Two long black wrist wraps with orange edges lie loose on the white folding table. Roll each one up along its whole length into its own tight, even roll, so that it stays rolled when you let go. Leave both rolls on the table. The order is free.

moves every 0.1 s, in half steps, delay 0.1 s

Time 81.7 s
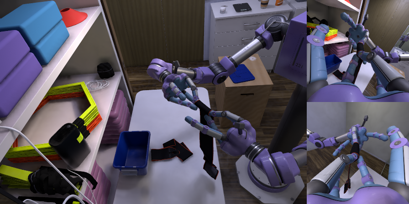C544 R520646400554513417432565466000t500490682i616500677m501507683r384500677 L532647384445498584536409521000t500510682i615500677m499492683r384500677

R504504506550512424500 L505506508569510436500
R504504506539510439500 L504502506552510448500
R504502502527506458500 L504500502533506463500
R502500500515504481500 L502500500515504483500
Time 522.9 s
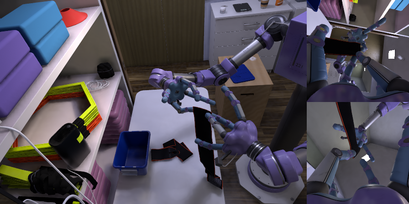C544 R519647403554491417544418537026t500477679i646500658m500523679r355500658 L532646383445505584429444457000t500505681i615500677m500486683r384500677

R489500517491500519500 L502498500516498473500
R496498506483500537500 L502498502519498466500
R500498500475500560500 L500496500519498464500
R502496500468500575500 L500496500519498466500
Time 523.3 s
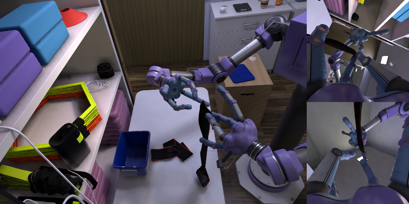C544 R517647406556495417559432544026t500477679i646500658m500523679r355500658 L532646383445507583420465451000t500505681i615500677m500486683r384500677

R502496502464500579500 L500496500519496466500
R502496502468500575500 L500498500519496466500
R500496502475502560500 L500496502516498473500
R500498502481502542500 L500498500511498481500
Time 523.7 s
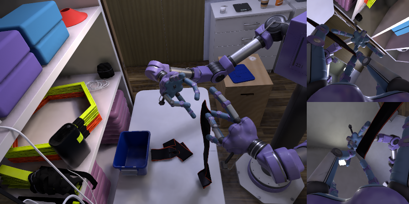C544 R517646407555506417583485554026t500477679i646500658m500523679r355500658 L532645383445508583416493446000t500505681i615500677m500486683r384500677

R500500502492500521500 L500498500
R500500500 L500500500502500498500
R500500500500500500500
hold
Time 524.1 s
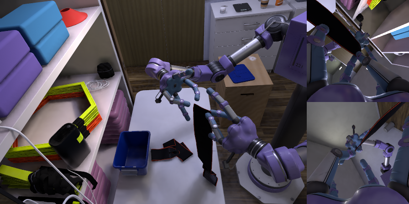C544 R517646407554509416584500554026t500477679i646500658m500523679r355500658 L532645383445509583416500445000t500505681i615500677m500486683r384500677

R500500500
hold
hold
hold
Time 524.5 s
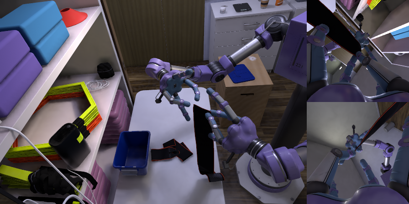C544 R517646407554508416584500554026t500477679i646500658m500523679r355500658 L532645383445509583416500445000t500505681i615500677m500486683r384500677

hold
hold
hold
hold
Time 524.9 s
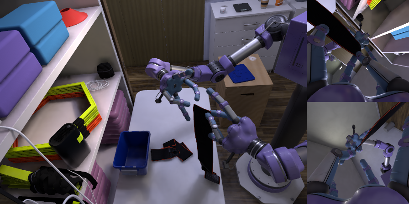C544 R517646407554508416584499554026t500477679i646500658m500523679r355500658 L532645383445509583416500445000t500505681i615500677m500486683r384500677

hold
hold
hold
hold
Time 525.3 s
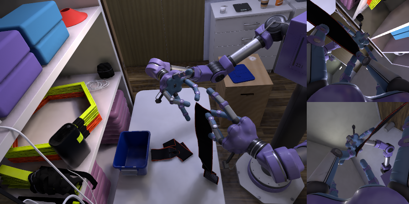C544 R517646407554508416584499554026t500477679i646500658m500523679r355500658 L532645383445509583416500445000t500505681i615500677m500486683r384500677

hold
hold
hold
hold
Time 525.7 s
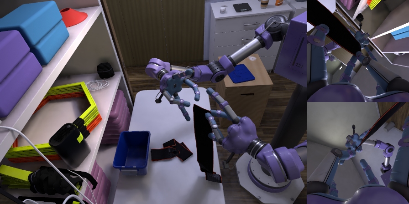C544 R517646407554508416584499554026t500477679i646500658m500523679r355500658 L532645383445509583416500445000t500505681i615500677m500486683r384500677

hold
hold
hold
hold
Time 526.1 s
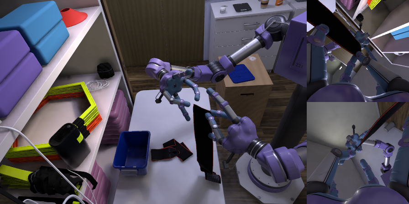C544 R517646407554508416584499554026t500477679i646500658m500523679r355500658 L532645383445509583416500445000t500505681i615500677m500486683r384500677

hold
hold
hold
hold
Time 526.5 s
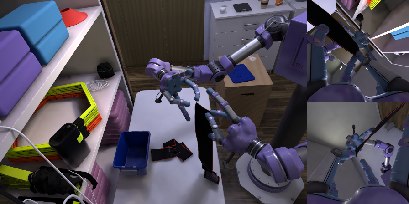C544 R517646407554508416584499554026t500477679i646500658m500523679r355500658 L532645383445509583416500445000t500505681i615500677m500486683r384500677

hold
hold
hold
hold
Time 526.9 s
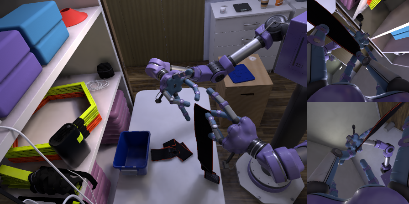C544 R517646407554508416584499554026t500477679i646500658m500523679r355500658 L532645383445509583416500445000t500505681i615500677m500486683r384500677

hold
hold
hold
hold
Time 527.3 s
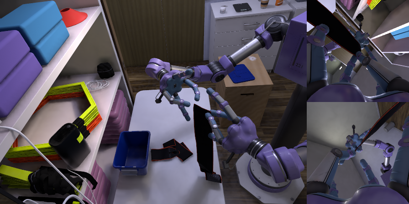C544 R517646407554508416584499554026t500477679i646500658m500523679r355500658 L532645383445509583416500445000t500505681i615500677m500486683r384500677

hold
hold
hold
hold
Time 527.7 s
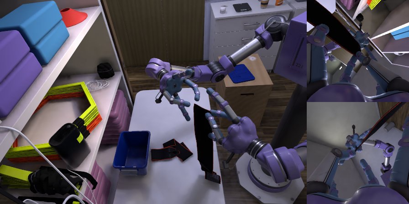C544 R517646407554508416584499554026t500477679i646500658m500523679r355500658 L532645383445509583416500445000t500505681i615500677m500486683r384500677

hold
hold
hold
R503502484491498513500
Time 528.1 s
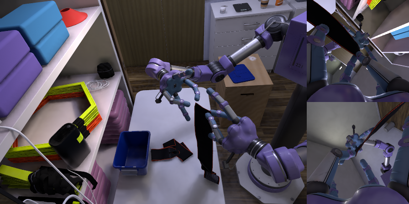C544 R517646407554508416584499554026t500477679i646500658m500523679r355500658 L532645383445509583416500445000t500505681i615500677m500486683r384500677

R507504467484498525500
R513502461484498525500
R516500469487498517500
R514500477495500508500
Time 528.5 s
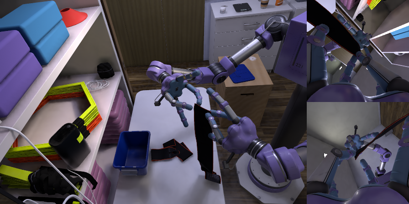C544 R519646401554508416582517555026t500477679i646500658m500523679r355500658 L532645383445509583416500445000t500505681i615500677m500486683r384500677

R513502481t500506500m500495500
R507500491502500496500
R502500500505500492500t500506500m500495500
R500500504507502489500t500506500m500494500
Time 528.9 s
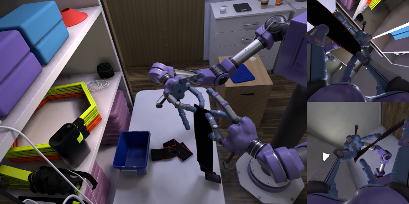C544 R521647398554508416582518555018t500482679i646500658m500519679r355500658 L532645383445509583416500445000t500505681i615500677m500486683r384500677

R500498504507502489500t500506500m500494500
R500500504507500489500t500506499m500494499
R500500504505500492500t500506499m500494499
R500500502504500494500t500506500m500494500
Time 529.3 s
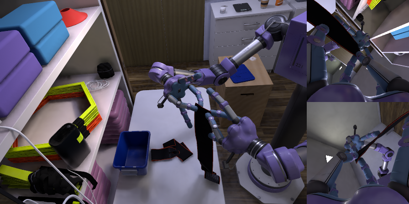C544 R521647398554508416583508555004t500489679i646500658m500513679r355500658 L532645383445509583416500445000t500505681i615500677m500486683r384500677

Rt500505500m500495500
Rt500506500m500493500
Rt500507499m500491500
Rt500507497i499500501m500492496
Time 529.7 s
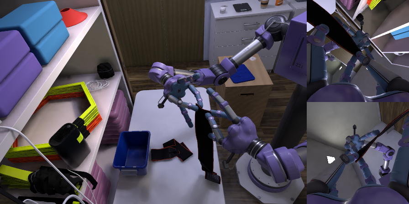C544 R521647399555508417583506555000t500491682i646500658m500511682r355500658 L532645383445509583416500445000t500505681i615500677m500486683r384500677

Rt500512494i495500505m500486491r502500502
Rt500515493i493500506m500483489r507500506
Ri492500506r510500508
Ri492500506r510500508
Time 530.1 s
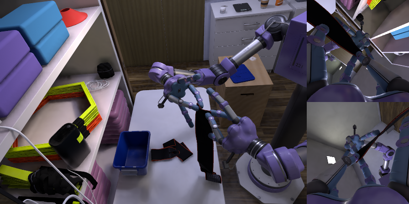C544 R521647399555508417583506555000t500494681i642500661m500513683r357500660 L532645383445509583416500445000t500505681i615500677m500486683r384500677

Ri492500506m500480490r508500506
Ri492500505r508500505
Ri492500505r505500503
Ri492500505r505500503
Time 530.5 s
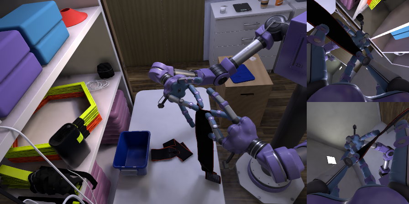C544 R521647399555508417583506555000t500494682i631500669m500513683r370500670 L532645383445509583416500445000t500505681i615500677m500486683r384500677

Ri492500505r506500504
Ri491500505r507500504
Rr504500502
R502496504506502502500 L500498500494500496500
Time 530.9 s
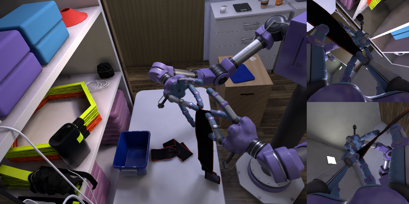C544 R521647399555508417583506555000t500494682i621500675m500513683r377500674 L532645383445509583416500445000t500505681i615500677m500486683r384500677

R504490506516502503500i497500501r502500501 L500496500487500491500
R505488508522502504500i497500501r503500501 L500494502483500489500
R504490506522502504500i497500501 L500494500483500489500
R502492504523504492500r503500501 L500496500494498480500
